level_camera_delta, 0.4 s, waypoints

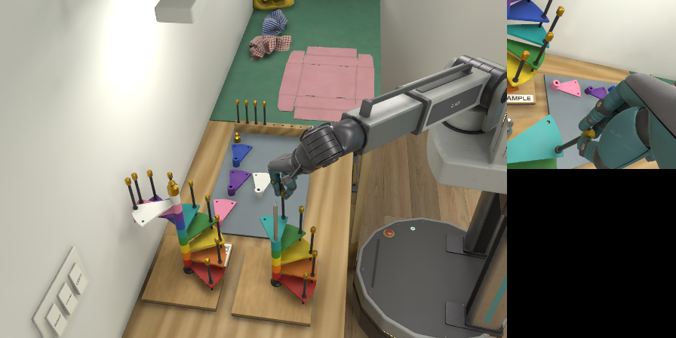R 36 886 895, 1 100 -2, -63 2 78, 5, tips 15 38 121, 23 57 122, 6 58 122, -8 29 64, -17 31 56. Base. Camera 1966, -3 67 74, 100 4 0

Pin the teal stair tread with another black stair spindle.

R505505499500500500495t500509496i499497499m500493497r500500500l501500501 B500500500
